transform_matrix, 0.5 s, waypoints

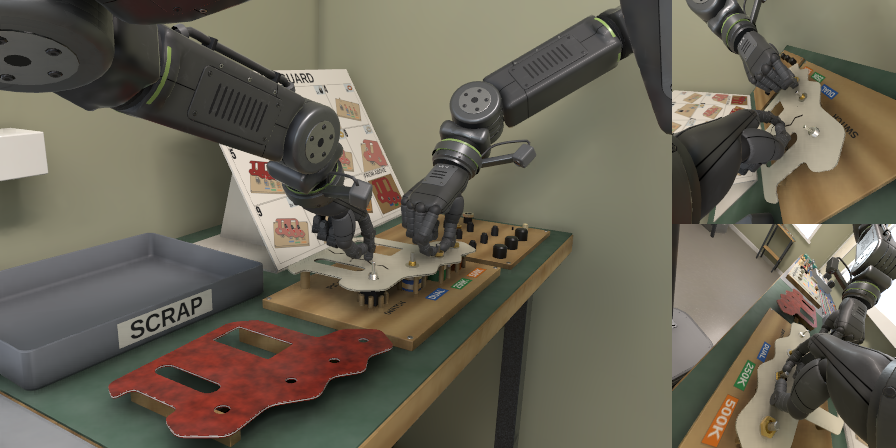R 448 -77 30, -1 5 -100, -21 98 5, 3, tips 15 28 90, 15 51 90, 5 36 59, -8 34 52, -18 33 47. L 474 58 35, 14 0 -99, -38 92 -5, 0, tips 27 -66 80, 24 -92 101, 5 -33 54, -8 -32 50, -19 -32 46. Base. Camera -68 461 273, 78 -57 -26, -59 -81 1
right matrix: -0.979 -0.206 -0.009 0.448 -0.206 0.977 0.047 -0.077 0.000 0.047 -0.999 0.030; gripper: 0.003; thumb: 0.015 0.028 0.090; index: 0.015 0.051 0.090; middle: 0.005 0.036 0.059; ring: -0.008 0.034 0.052; little: -0.018 0.033 0.047
left matrix: -0.913 -0.381 0.144 0.474 -0.384 0.923 0.004 0.058 -0.134 -0.052 -0.990 0.035; gripper: 0.000; thumb: 0.027 -0.066 0.080; index: 0.024 -0.092 0.101; middle: 0.005 -0.033 0.054; ring: -0.008 -0.032 0.050; little: -0.019 -0.032 0.046
base: 0.000 0.000 0.000

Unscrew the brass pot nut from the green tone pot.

right matrix: -0.526 -0.849 -0.058 0.447 -0.851 0.525 0.036 -0.075 0.000 0.068 -0.998 0.029; thumb: 0.015 0.027 0.090; index: 0.015 0.052 0.090; middle: 0.005 0.036 0.058; little: -0.017 0.033 0.047
left matrix: -0.916 -0.380 0.129 0.473 -0.377 0.925 0.052 0.063 -0.139 -0.001 -0.990 0.024; index: 0.024 -0.070 0.105; ring: -0.008 -0.032 0.049; little: -0.018 -0.032 0.046
